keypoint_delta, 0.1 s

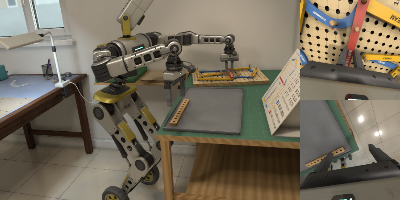R 73 401 1094, 0 100 0, -52 0 -85, 110. L 481 511 1830, 0 100 0, -99 0 11, 20. Base. Camera 564, -3 34 94, 100 9 0

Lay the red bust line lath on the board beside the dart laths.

L500500500490500501510499499 B500500500
